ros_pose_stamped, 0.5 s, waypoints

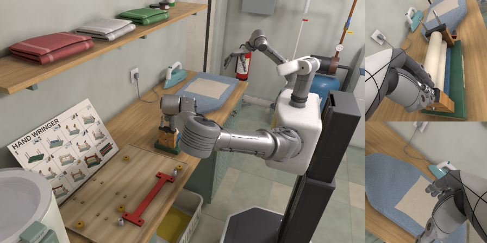R 412 -534 1106, 0 0 -100, 100 0 0, 104, tips 9 -10 133, 25 112 135, 7 113 135, -11 113 131. L 574 106 1014, 1 -7 -100, -43 90 -6, 8, tips 17 -38 134, 26 -62 135, 6 -63 135, -11 -46 60. Base. Camera 164 1111 1747, 28 -79 -54, -93 -35 3
right_pose: {position: {x: 0.4119, y: -0.5339, z: 1.1059}, orientation: {x: -0.707, y: -0.707, z: 0.000, w: 0.001}}
right_gripper: {position: 0.1037}
right_thumb: {thumb_x: 0.0088, thumb_y: -0.0100, thumb_z: 0.1331}
right_index: {index_x: 0.0249, index_y: 0.1122, index_z: 0.1349}
right_middle: {middle_x: 0.0065, middle_y: 0.1127, middle_z: 0.1353}
right_ring: {ring_x: -0.0114, ring_y: 0.1131, ring_z: 0.1314}
left_pose: {position: {x: 0.5743, y: 0.1063, z: 1.0139}, orientation: {x: 0.220, y: -0.975, z: 0.033, w: 0.001}}
left_gripper: {position: 0.0081}
left_thumb: {thumb_x: 0.0165, thumb_y: -0.0380, thumb_z: 0.1338}
left_index: {index_x: 0.0259, index_y: -0.0620, index_z: 0.1349}
left_middle: {middle_x: 0.0062, middle_y: -0.0627, middle_z: 0.1348}
left_ring: {ring_x: -0.0109, ring_y: -0.0462, ring_z: 0.0603}
base: {forward: 0.0000, left: 0.0000, turn_left: 0.000}

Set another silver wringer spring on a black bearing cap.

right_pose: {position: {x: 0.4120, y: -0.5340, z: 1.1058}, orientation: {x: -0.707, y: -0.707, z: 0.000, w: 0.001}}
left_pose: {position: {x: 0.5744, y: 0.1064, z: 1.0133}, orientation: {x: 0.220, y: -0.975, z: 0.034, w: 0.001}}
left_gripper: {position: 0.0102}
left_thumb: {thumb_x: 0.0165, thumb_y: -0.0373, thumb_z: 0.1341}
left_index: {index_x: 0.0254, index_y: -0.0625, index_z: 0.1349}
left_middle: {middle_x: 0.0065, middle_y: -0.0632, middle_z: 0.1352}
left_ring: {ring_x: -0.0109, ring_y: -0.0454, ring_z: 0.0610}
base: {forward: 0.0000, left: -0.0002, turn_left: 0.000}
